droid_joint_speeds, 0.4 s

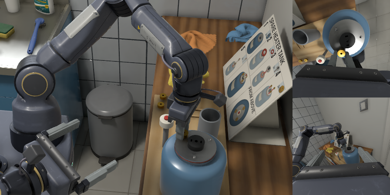R joints 5 -34 -12 143 67 56 81, 300 -138 1173, 63 77 -14, 74 -64 -21, 110. L joints 18 46 57 90 125 -82 30, 487 109 982, 0 0 -100, -37 -93 0, 25. Torso joints 504. Base. Camera 448 -663 1773, -6 75 -66, 100 10 2

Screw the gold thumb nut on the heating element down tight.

[0.00, 0.00, 0.00, 0.00, 0.00, 0.00, 0.00, 0.00, 0.14, 0.20, 0.32, -0.02, -0.23, -0.20, -1.98, 0.81, 0.001, 0.000, 0.000, 0.000]
